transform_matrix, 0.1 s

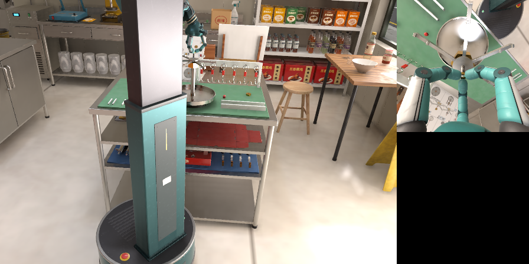R 150 -466 1094, -1 1 -100, 62 78 0, 10, tips 0 -12 137, 12 7 137, -12 7 136. Base. Camera -1051 719 1558, 61 -63 -49, -70 -71 4
matrix: -0.781 0.624 -0.006 0.150 0.624 0.781 0.009 -0.466 0.010 0.004 -1.000 1.094; gripper: 0.010; thumb: 0.000 -0.012 0.137; index: 0.012 0.007 0.137; middle: -0.012 0.007 0.136
base: 0.000 0.000 0.000

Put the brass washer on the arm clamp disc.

matrix: -0.782 0.623 -0.005 0.151 0.623 0.782 0.002 -0.466 0.005 -0.001 -1.000 1.093; gripper: 0.000; thumb: 0.000 -0.010 0.136; index: 0.007 0.004 0.134; middle: -0.007 0.004 0.133
